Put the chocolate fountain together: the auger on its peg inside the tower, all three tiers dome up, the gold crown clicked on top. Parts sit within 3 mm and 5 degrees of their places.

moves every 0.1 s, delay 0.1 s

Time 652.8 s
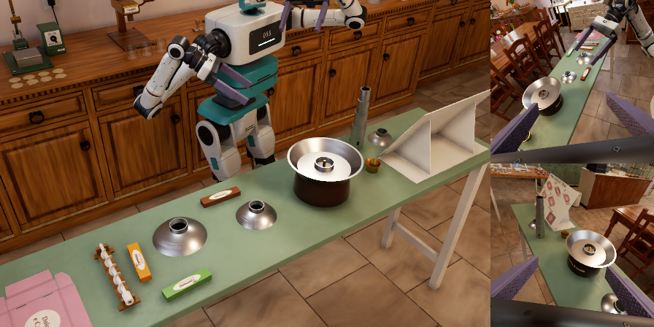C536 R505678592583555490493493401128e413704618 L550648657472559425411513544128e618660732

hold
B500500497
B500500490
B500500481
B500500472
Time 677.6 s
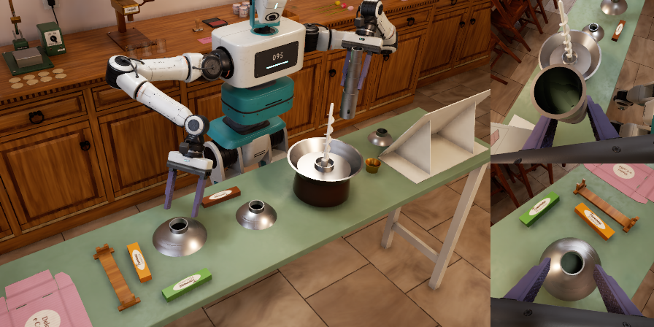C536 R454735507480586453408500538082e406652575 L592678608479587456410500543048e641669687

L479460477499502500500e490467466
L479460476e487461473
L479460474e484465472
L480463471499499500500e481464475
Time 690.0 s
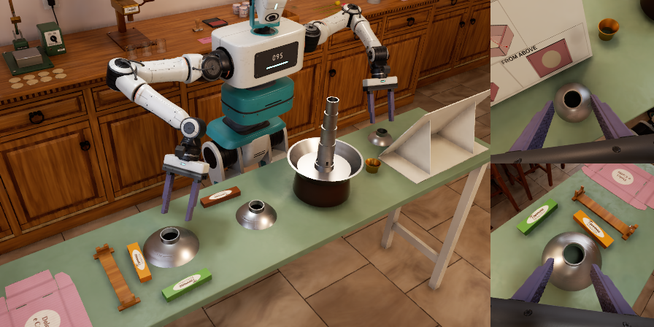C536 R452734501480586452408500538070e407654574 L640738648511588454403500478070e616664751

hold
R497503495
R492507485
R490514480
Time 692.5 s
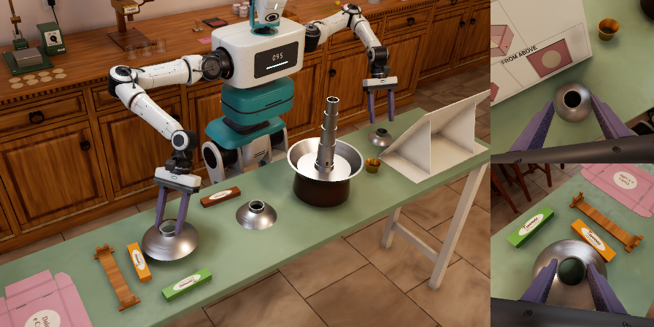C536 R447737491480586452408500538056e407659572 L640738648511588454403500478070e616664751

hold
hold
hold
hold
R511490505499497500500
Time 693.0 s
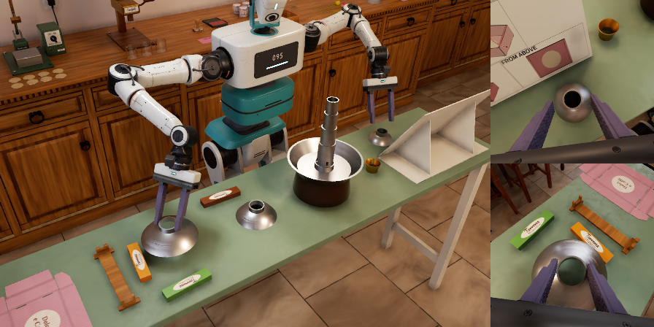C536 R447735491480586453408500538056e407658573 L640738648511588454403500478070e616664751

R522480510499493500500
R530471514499491500500
R536468517500489500500
R539466517499488500500
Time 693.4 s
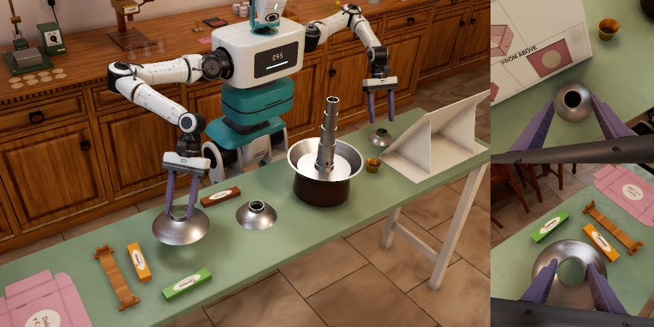C536 R457725496486585449404500528056e407656573 L640738648511588454403500478070e616664751

R540466517499488499500
R540466518499489499500
R540466518499489499500
R539466517499488499500
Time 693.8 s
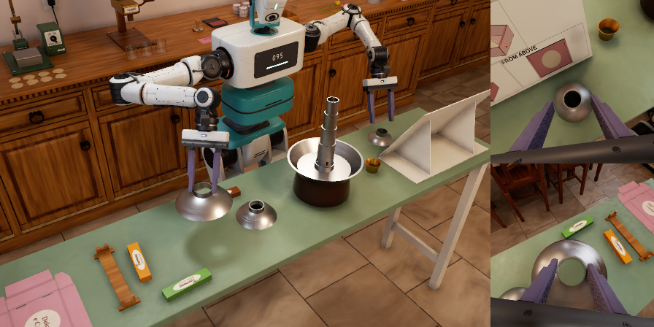C536 R475710504496584446401501510056e409664570 L640738648511588454403500478070e616664751

R539466517499488500500
R539467517499489500500e540518470
R539468517499489500500e533495475
R537468517499489499500e525479481
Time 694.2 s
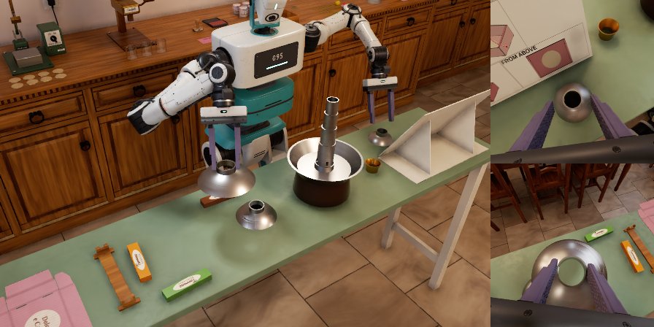C536 R492695512506584445400502492056e425682557 L640738648511588454403500478070e616665750

R536468517499489499500e521470485
R538468518499489499500e522467486
R539466518499488499500e524468488 Le500500499
R540465518498488499500e527469490
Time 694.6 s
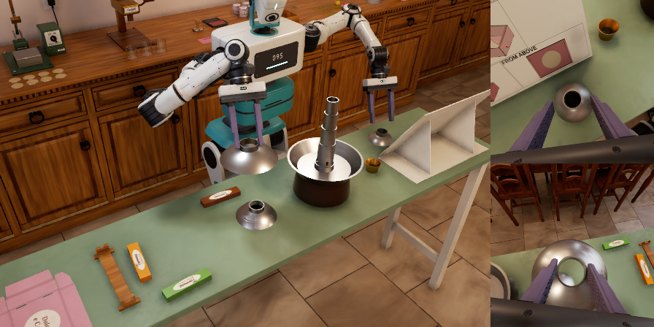C536 R508681520515583446403502476056e436670549 L640738648511588454403500478070e616664751

R540465519498488499500e529470492
R540465519499488499500e528469495
R540465519499488499500e524464500
R540467521499488499500e520462504
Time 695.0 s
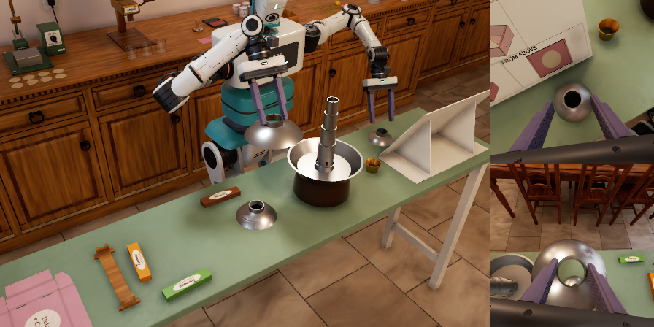C536 R526665528525582448409502458056e449656545 L640738648511588454403500478070e616665751

R541469523499486499500e518462508
R542473525498485498500e516465510
R544477527498484498500e519472509
R544484530498483499500e525482505
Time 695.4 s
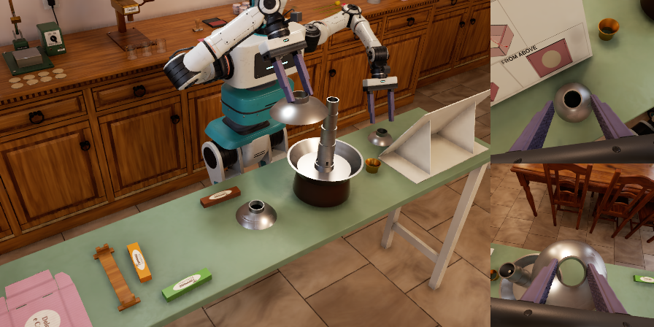C536 R545652539537580453420501440056e458639549 L640738648511588454403500478070e616665751

R544490532499482499500e528491503
R542497532499481499500e526497501
R539504532499482499500e523501500
R530514526499486499500
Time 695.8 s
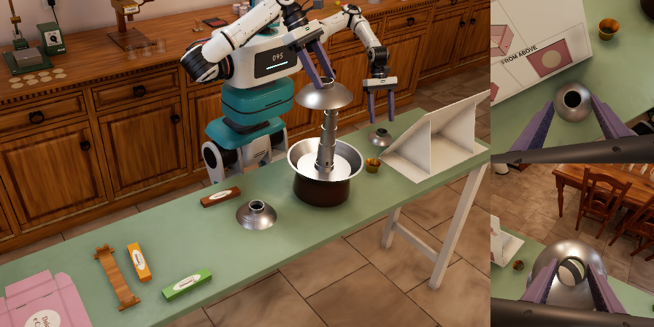C536 R564649553549579464440500420056e470633550 L640738648511588454403500478070e616665751

R519523517499491499500
R509525508500495499500
R503522503
R500515501
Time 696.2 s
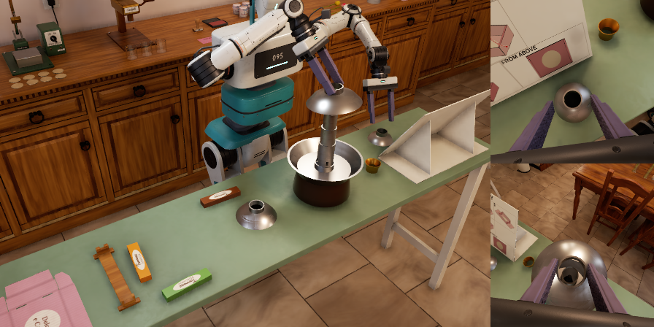C536 R571659560554579469450500414056e475637549 L640738648511588454403500478070e616665751

R500506500
hold
hold
R499500500
R499502500
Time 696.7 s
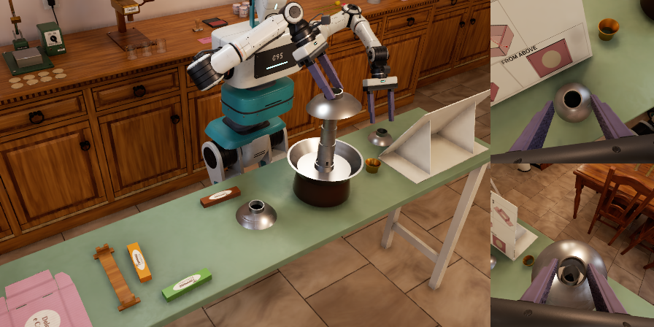C536 R571662560554579469450500414056e475639548 L640738648511588454403500478070e616665751

R499507500
R500518500500500501500
R500529500
R500537500
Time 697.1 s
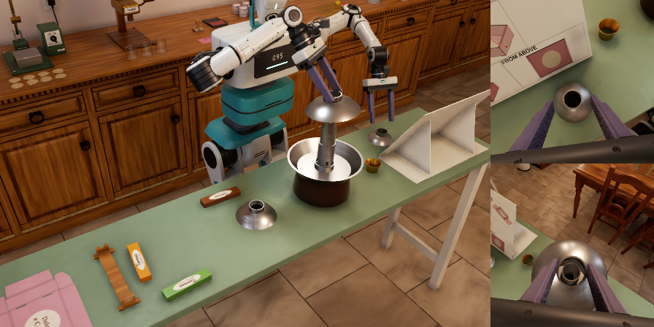C536 R571666560553579469450500414056e474641547 L640738648511588454403500478070e616665751

R498540500
R498536501
R499529502
R499519501
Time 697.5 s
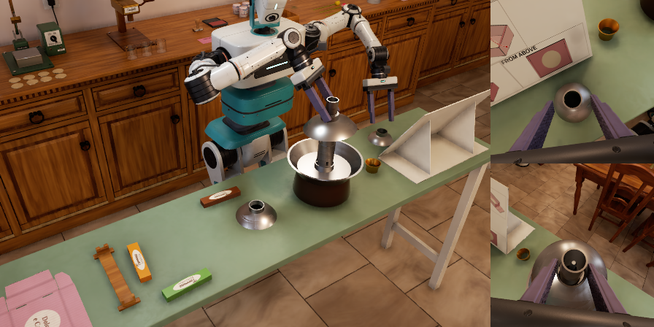C536 R571683560553579469450500414056e472649544 L640738648511588454403500478070e616665751

R499510500
R501504499
R504501498
R503503498501500503500e504496501
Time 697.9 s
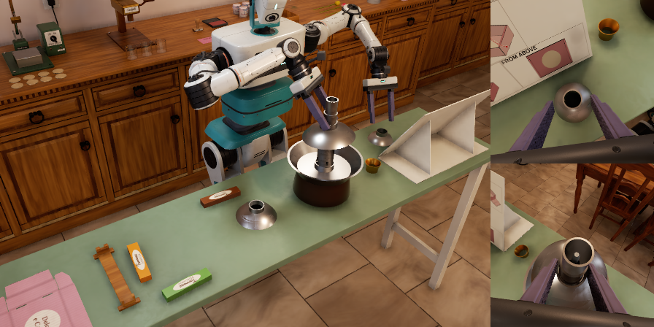C536 R571688560553579469450500414056e472652544 L640738648511588454403500478070e616665751

R501506499503500505500
R500504500
hold
hold
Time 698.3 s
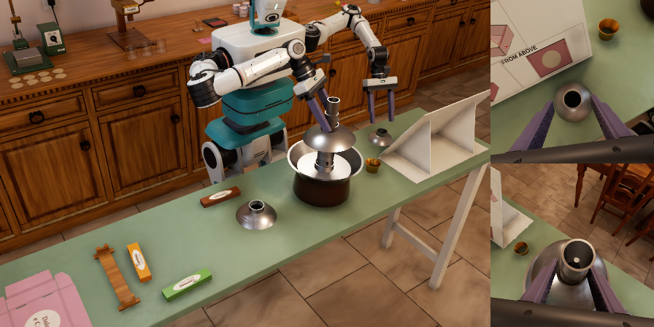C536 R572690559549582472450500414056e474651544 L640738648511588454403500478070e616665751

hold
R500504501502500503500
R500509501503500506500
R500519500502500504500
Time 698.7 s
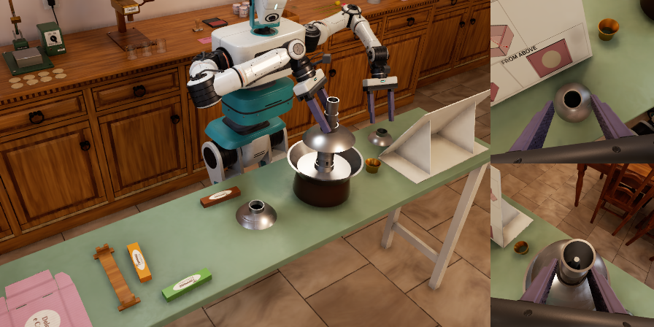C536 R571691559548584473450500414056e474652544 L640738648511588454403500478070e616665751

R499527501
R499523501500500500500
R499514500
R500507500
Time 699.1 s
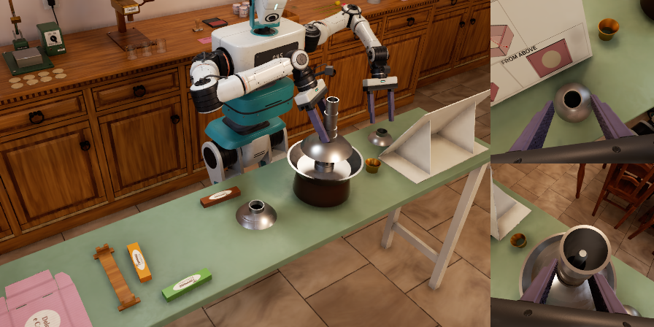C536 R571701560544586474450500414056e475656543 L640738648511588454403500478070e616665751

R500503500500500500526
R500501500
hold
hold
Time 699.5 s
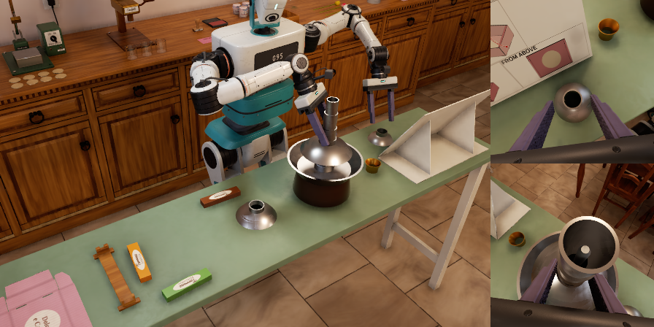C536 R571703559544586474450500414056e475657543 L640738648511588454403500478070e616665751

hold
hold
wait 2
R490495506
R478490512500500500494
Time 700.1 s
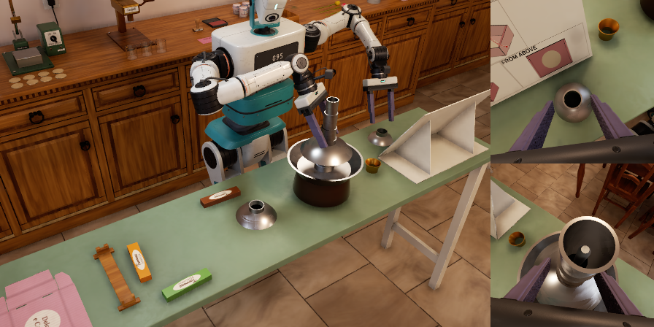C536 R571703560544586474450500414082e475657543 L640738648511588454403500478070e616665751

R466491508500501500500
R459497498500502501500
R459506484501503501500e455504503
R461515473501505501500
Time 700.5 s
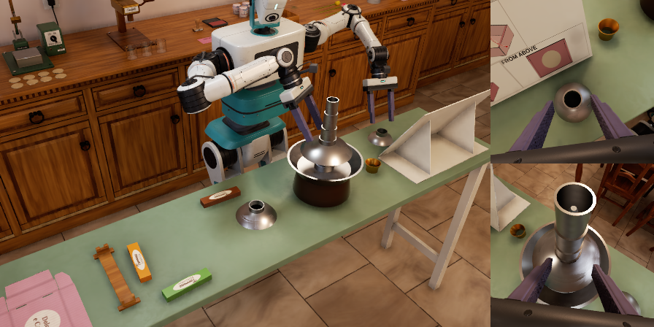C536 R558700562544586473449499414076e464656543 L640738648510588454402500478070e616665751

R462519469501506501500
R462519469501506502500
R461520472501506502500
R459522475501507501500
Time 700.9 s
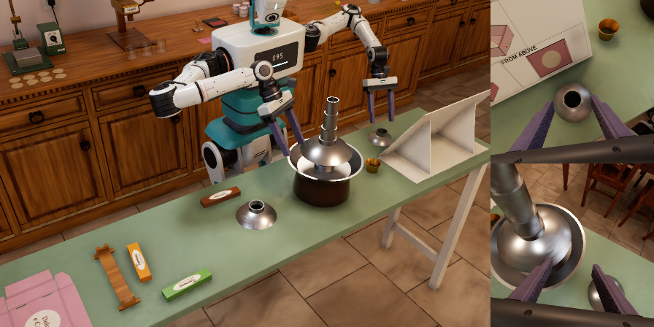C536 R541707549541587471442500419076e442662547 L640738648510588454402500478070e616665751

R458523478501508501500
R457525481500509501500
R458527484500509501500
R461529486501509501500
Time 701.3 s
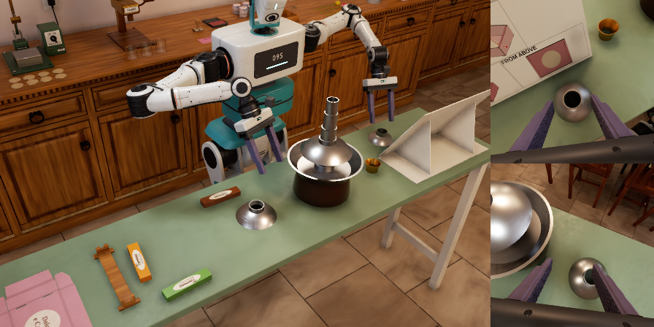C536 R522718539536587467433500426076e423667556 L640738648510588454402500478070e616665751

R472532486501507502500
R486533487500505501500
R496528489500503501500
R501519492
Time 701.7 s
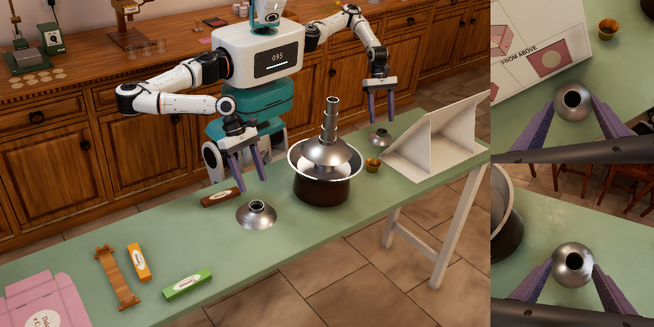C536 R510731533531588465425500434076e414669564 L640738648511588454403500478070e616665751

R502509496
hold
hold
hold
hold
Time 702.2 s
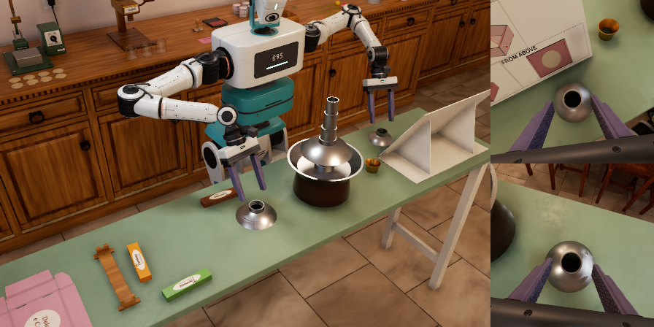C536 R510737530530588464424500434076e415670563 L640738648511588454403500478070e616665751

R503507497
R506515494500500499500
R507519493
R507519493
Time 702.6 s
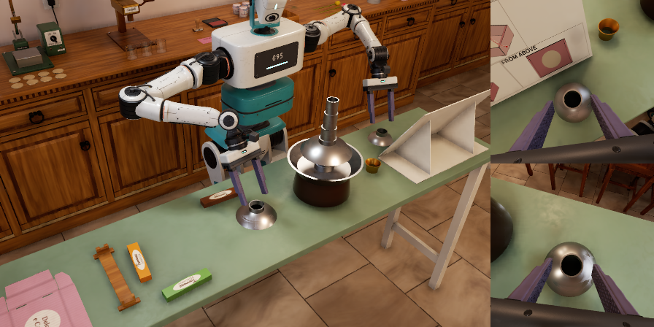C536 R512741529531588465424500435076e416671562 L640738648511588454403500478070e616665751

R506515494
R504511496
R501506497
hold
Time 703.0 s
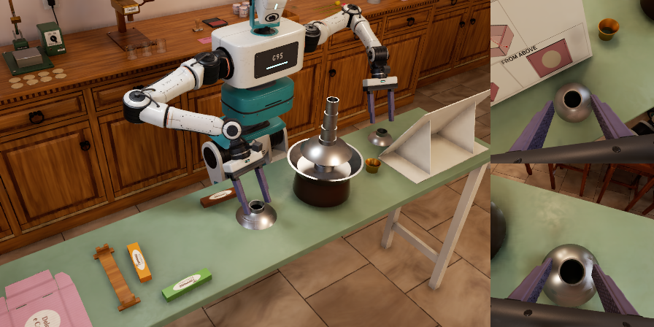C536 R514747526531588465424500434076e420673559 L640738648511588454403500478070e616665751

hold
R500499500500501500460
R500500500500501500460
R501500500500500500460e501495498
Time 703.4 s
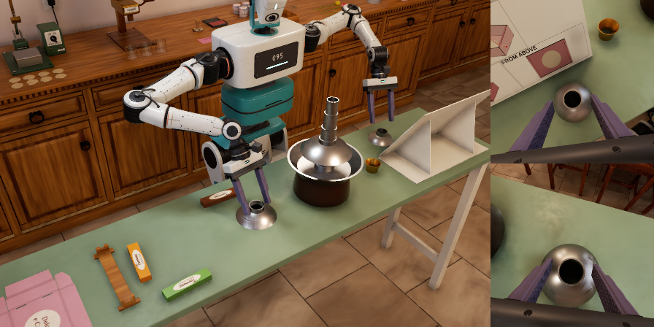C536 R514747526531588464424500435076e420673559 L640738648511588454403500478070e616665751

Re501497499
R500499500500500500460
R499500501500500500490
R500499500500500500490
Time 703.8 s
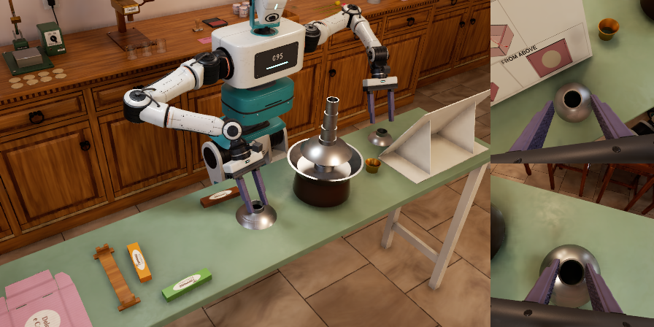C536 R514747526531588464424500435049e420673559 L640738648511588454403500478070e616665751

R500490500500500500490
R500479500
R500474500
R500475500
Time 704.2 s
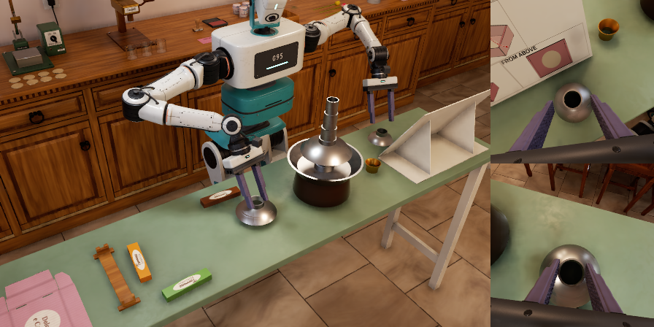C536 R514741526531588464424500435049e419672559 L640738648511588454403500478070e616665751

R500485500
hold
hold
R505487502500499500500
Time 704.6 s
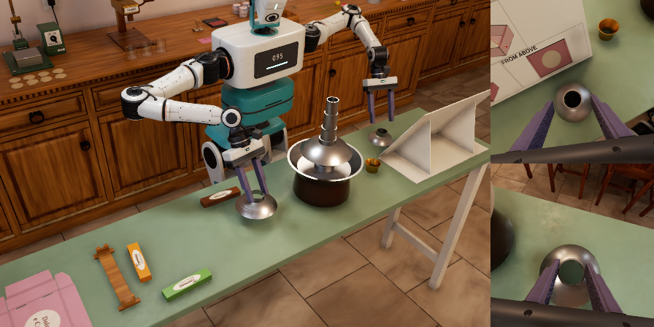C536 R514736526531588464424500435049e419671560 L640738648511588454403500478070e616665751

R510473505500497499500
R515461508499496499500
R517455510499496499500
R518452511499496499500e514488490
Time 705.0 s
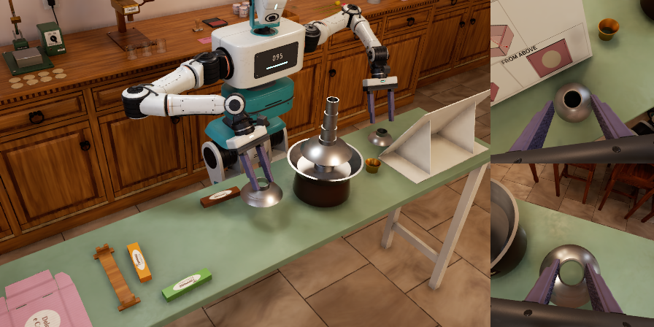C536 R519723529534587465427501432049e421669558 L640738648511588454403500478070e616665751

R519451510499495498500e516485490
R519451510499495498500e519486489
R519452510499495499500e520483489
R519452510498495498500e522483490
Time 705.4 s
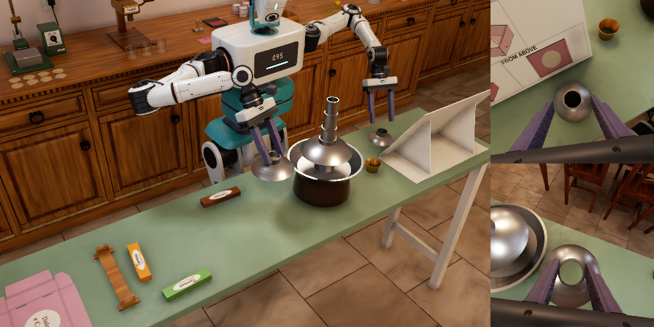C536 R527701534538586466432501426049e428663553 L640738648511588454403500478070e616665751

R519451511498496498500e522481491
R518451511499496498500
R518451510499495499500
R519452510499495499500
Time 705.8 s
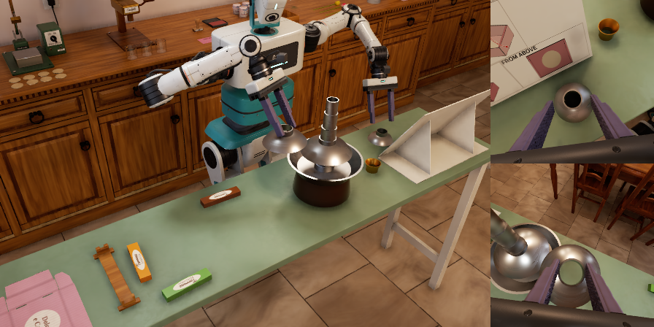C536 R535679539542585467438501422049e438655549 L640738648511588454403500478070e616665751

R520452511498495498500
R524455513498495498500
R529460516499496498500
R536469520499496498500
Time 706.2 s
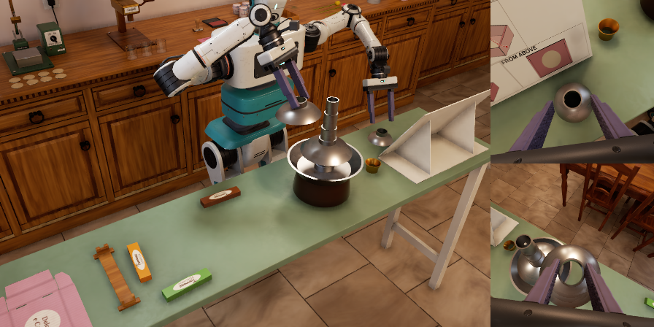C536 R545658544546583469444501417049e451644548 L640738648511588454403500478070e616665751

R541478523498496498500e536478505
R543490524498497498500e535482506
R542501523499497498500
R532514517499498498500
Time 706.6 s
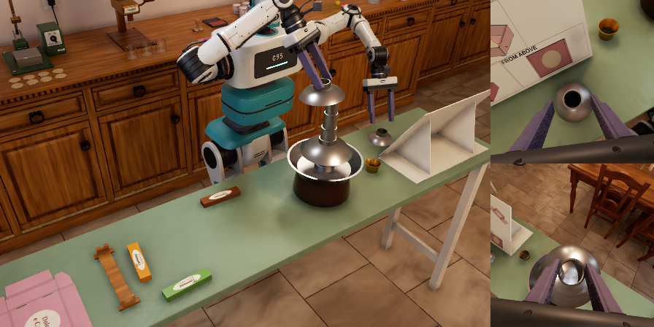C536 R563651555549582470448500414049e468634550 L640738648511588454403500478070e616665751

R521522511
R510522506
R503519503
R500511501500499500500
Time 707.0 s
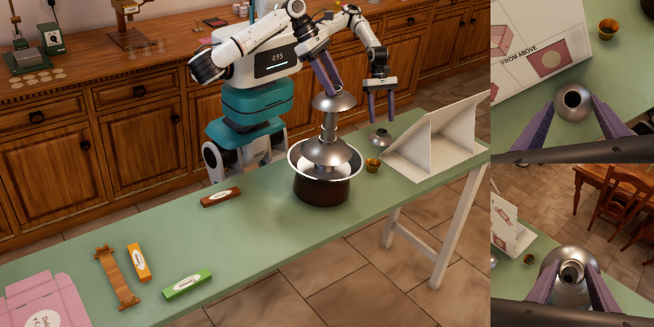C536 R571660559551581470449500414049e475636550 L640738648511588454403500478070e616665751

hold
hold
hold
R500501500
R500505501500500499500
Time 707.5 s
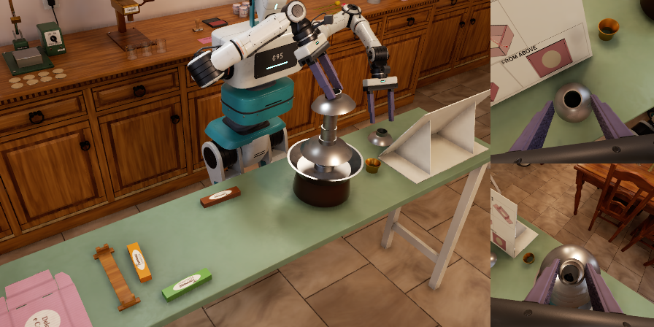C536 R571662559551581471450500413049e475637549 L640738648511588454403500478070e616665751

R500514501
R499522500
R498524500
R498521501
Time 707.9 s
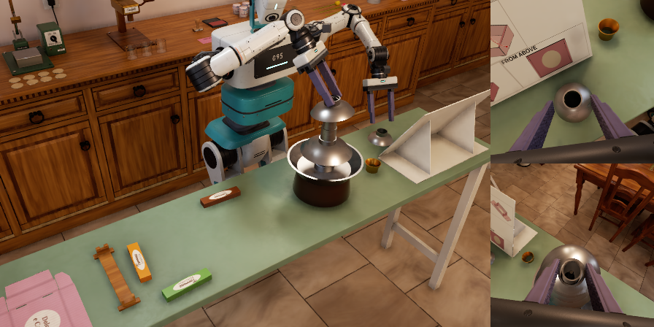C536 R571669559552580470450501414049e474640548 L640738648511588454403500478070e616665751

R499516501
R500509500
R502504499
R504502498500500501500
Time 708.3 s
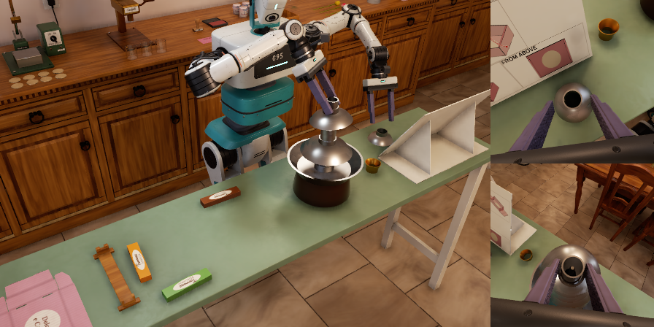C536 R571675560552580471450501413049e473644546 L640738648511588454403500478070e616665751

R503504499502500504500
R501506500504500506500
R500504500503500504500
hold
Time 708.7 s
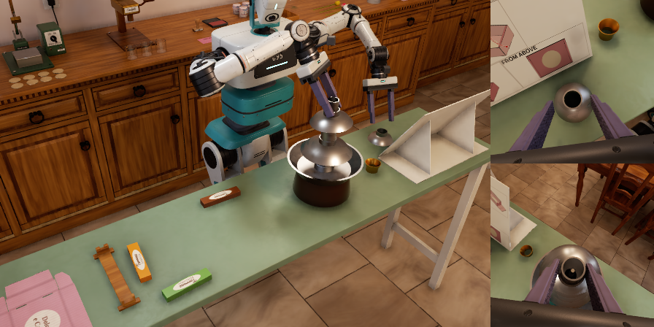C536 R572677559546585474450501413049e476644546 L640738648511588454403500478070e616665751

hold
R500504500501500503500
R500510500502500506500
R500518500502500505500
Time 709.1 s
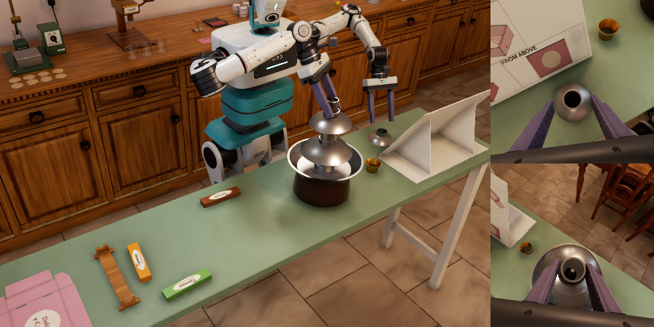C536 R572678559543587475450500413049e477644547 L640738648511588454403500478070e616665751

R499523500
R499520500
R499512500
R500506501
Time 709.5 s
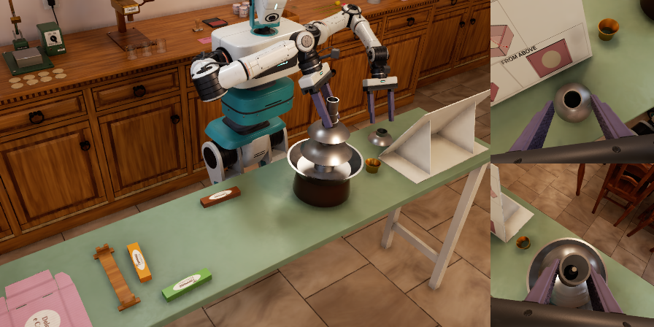C536 R572687559541588476450500413049e478647546 L640738648511588454403500478070e616665751

R500503500500500500528e499499500
R500502500e499497501
hold
hold
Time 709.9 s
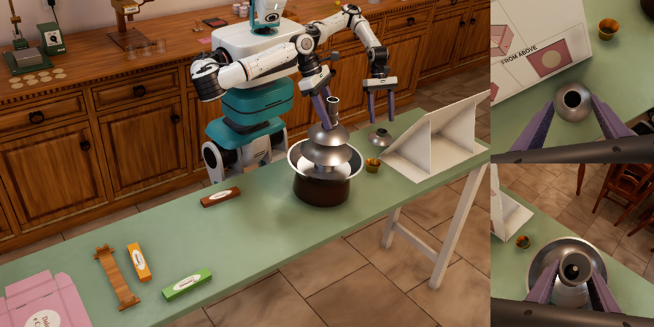C536 R572688559541588476450500413049e477647546 L640738648511588454403500478070e616665751

hold
hold
hold
hold
R489495507
